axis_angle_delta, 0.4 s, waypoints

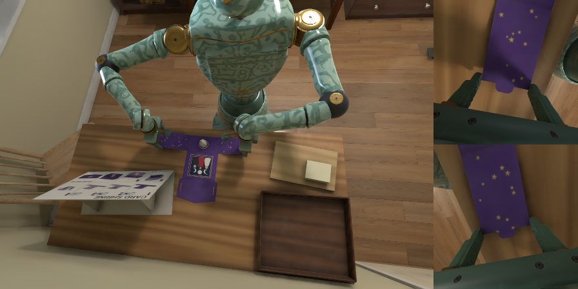R 392 -382 37, 1 2 -100, 99 -13 0, 78. L 443 5 36, 0 -1 -100, -99 13 -1, 78. Base. Camera 758 -12 996, -32 -11 -94, 0 99 -12

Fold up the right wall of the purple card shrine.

right position: 0.1 1.4 4.2; rotation: 0.96 -0.06 0.26 13.4; gripper: 7.5
left position: -2.8 -2.3 4.2; rotation: -0.96 0.09 0.26 13.5; gripper: 7.5
base: 0.0 0.0 0.0
